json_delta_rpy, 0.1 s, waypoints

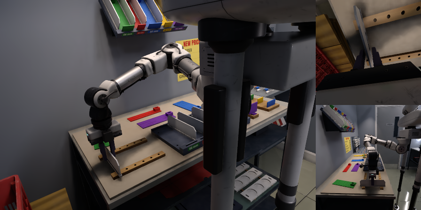R 535 275 59, 0 0 -100, 0 -100 0, 22. Base. Camera -126 440 484, 80 -48 -36, -54 -84 -9

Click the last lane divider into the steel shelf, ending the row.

{"arm": {"position": {"x": -0.2, "y": 0.5, "z": -16.2}, "rotation": {"roll": -0.4, "pitch": 0.1, "yaw": 0.4}}, "base": {"forward": -0.1, "left": -0.4, "turn_left": 0.0}}
